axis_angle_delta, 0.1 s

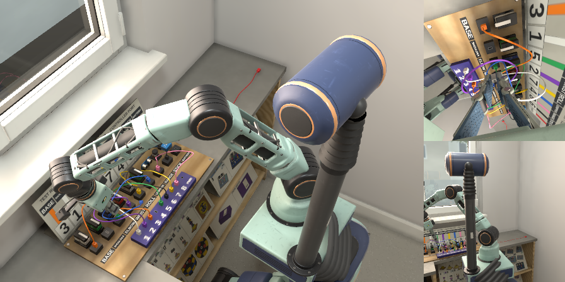R 431 320 119, 6 -35 -94, 99 12 2, 11. Base. Camera -216 727 1187, 40 -54 -74, -81 -59 0

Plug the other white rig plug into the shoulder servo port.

position: -0.1 -0.1 0.5; gripper: 0.0
base: 0.0 0.0 0.0
